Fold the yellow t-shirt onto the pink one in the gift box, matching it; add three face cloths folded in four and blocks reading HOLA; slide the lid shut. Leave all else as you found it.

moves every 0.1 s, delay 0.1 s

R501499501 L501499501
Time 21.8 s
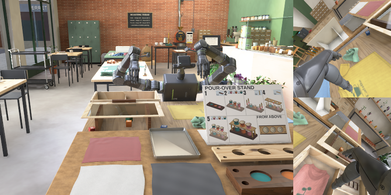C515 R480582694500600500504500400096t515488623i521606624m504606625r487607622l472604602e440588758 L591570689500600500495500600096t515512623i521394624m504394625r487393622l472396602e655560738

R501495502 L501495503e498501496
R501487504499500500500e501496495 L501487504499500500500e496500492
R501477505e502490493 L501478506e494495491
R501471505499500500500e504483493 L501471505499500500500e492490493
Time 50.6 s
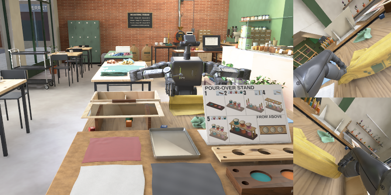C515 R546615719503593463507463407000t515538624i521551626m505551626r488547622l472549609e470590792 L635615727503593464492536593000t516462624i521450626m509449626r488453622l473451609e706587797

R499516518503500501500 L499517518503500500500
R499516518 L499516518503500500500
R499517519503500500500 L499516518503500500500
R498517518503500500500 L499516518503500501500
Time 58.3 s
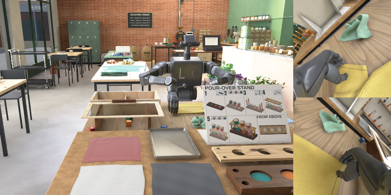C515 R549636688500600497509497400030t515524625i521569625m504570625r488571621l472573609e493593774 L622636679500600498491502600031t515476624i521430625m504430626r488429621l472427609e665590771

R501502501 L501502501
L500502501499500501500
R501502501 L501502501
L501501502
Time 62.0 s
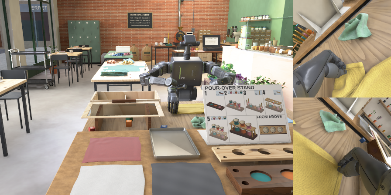C515 R549638688500600496509496400000t515536625i521551626m504549627r488547622l472549609e494594773 L622638679499600497491503600000t515462626i521449626m504451626r488453622l473451610e665591771

Rt506547473i497477487m502486491 Lt507454473i497525487m502514492
Ri497476487
R500503501
R500503501i497475487
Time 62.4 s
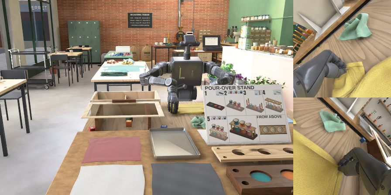C515 R549638688500600496509496400000t515540625i522552626m503549626r488547622l473549609e494594773 L622638679499600497491503600000t514460625i521448626m503451626r488453622l473451610e665591771

Rm503486492 L501503501
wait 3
R499504501
hold
hold
L501504501
hold
hold
L501503501
hold
hold
R499503501
hold
hold
R499502501 L501500501
R499500501500500500500 L501496502500499499500
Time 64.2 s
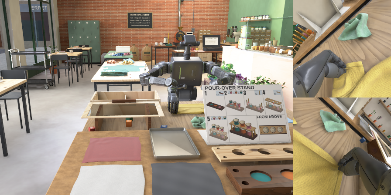C515 R549638688500600496509496400000t514541625i522552626m502549626r488547622l473549609e494594773 L622638679500600497491503600000t514460625i521448626m503451626r488453622l473451610e665591771

R499497502 L501491503
R499494503499500500500 L501485504
R499491503498500500500 L501481505499500500500
R499489504 L500481507498500500500
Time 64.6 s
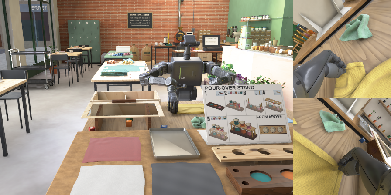C515 R549636688500600495509495401000t514543624i522552626m502550627r488547622l473549609e493593774 L622632681501600496490504599000t514460625i521448626m503451626r488453622l473451610e666589771

R499489505498500499500t507541475 L500482508
R500490505 L500482510499500500500
R500492505498500500500 L499483511499500500500
R501492506 L499484513498500500500
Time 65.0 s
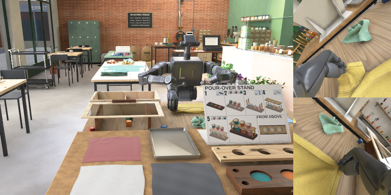C515 R549632690501600493509493401000t514543624i522552626m502550626r488547622l473549609e491592775 L621626684501600494490506599000t514460625i521448626m503451626r488453622l473451610e670587772

R500492507499500500500 L500486513
R500492507499500500500 L500486514498501499500
R499492507498500500500 L499487515
R500493508 L499487516499500500500e509493503
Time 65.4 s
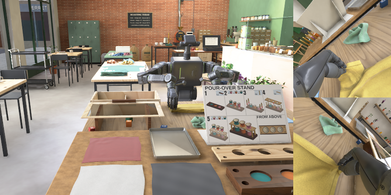C515 R549630692501600491509491401000t514543624i522552626m502550626r488547622l473549609e489592776 L621621688502600492491509599000t514460625i521448626m503451626r488453622l473451610e674585773

R500493508498500500500 L499488517
R500494508 L499489517499500500500
R499494508 L499491518
R500495508499500500500 L499491518498500500500
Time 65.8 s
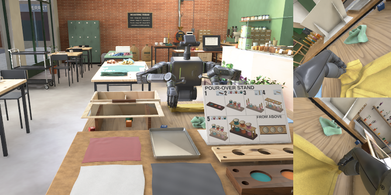C515 R548628695501599489509489401000t514543624i522552626m502550626r488547622l473549609e486591777 L620617695501600490491510599000t514460625i521448626m503451626r488453622l473451610e678583775

R500495509 L499492519
R500496509498500500500 L499493519499500500500
R499496509 L499494519499500500500
R500497509 L499495519
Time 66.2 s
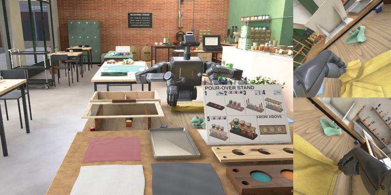C515 R548627698501599487509487401000t514543624i522552626m502550627r488547622l473549609e484591779 L620615703501599488491512599000t514460625i521448626m503451626r488453622l473451610e682583777

R500497509499500500500 L499496517499500500500
R500498507 L499497515499500500500
R500498506 L499498512
R500498504499500500500 L500498509
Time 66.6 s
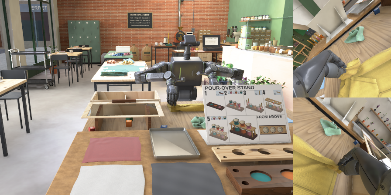C515 R548626701501599486509486401000t514543624i522552626m502550627r488547622l473549609e483591780 L619614708501599487491514599000t514460625i521448626m503451626r488453622l473451610e684583778

R500498503 L500499505e502497501
R500499502
hold
hold
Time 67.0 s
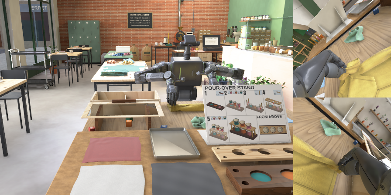C515 R548626701501599486509486401000t514543624i522552626m502550627r488547622l473549609e482591781 L619614709501599487491513599000t514460625i521448626m503451626r488453622l473451610e685582778

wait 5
L500499501499500500500
hold
hold
hold
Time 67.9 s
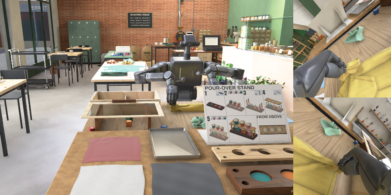C515 R548626701501599486509486401000t514543624i522552626m502550627r488547622l473549609e482591781 L619614708501599486491514599000t514460625i521448626m503451626r488453622l473451610e685583778

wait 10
R500498502 L500498505
R500497504 L500498509499500500500
R500497506499500500500 L500498514
R500497508498500500500 L499498516498501500500
R500497509 L499498518
